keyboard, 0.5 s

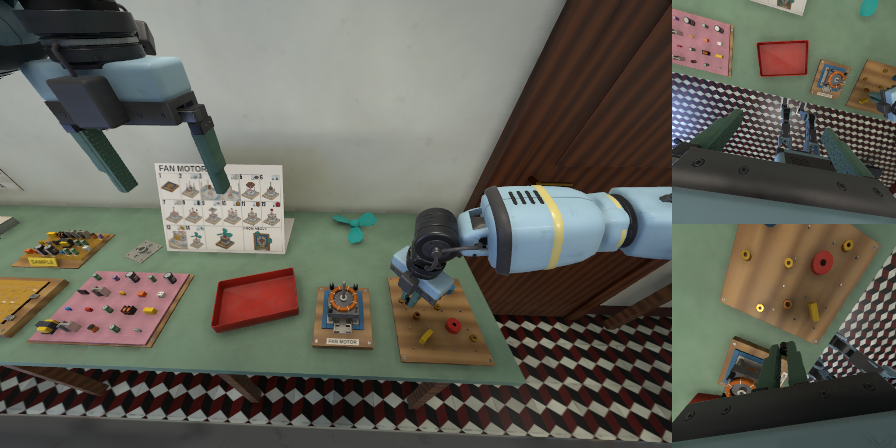R 170 475 269, 1 100 0, 60 0 -80, 10. L -201 145 239, 0 100 0, 100 0 -3, 110. Base. Head 2 42. Camera 608, 0 67 74, 100 0 0

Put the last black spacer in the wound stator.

R> a106 r13 s1 q18 x3
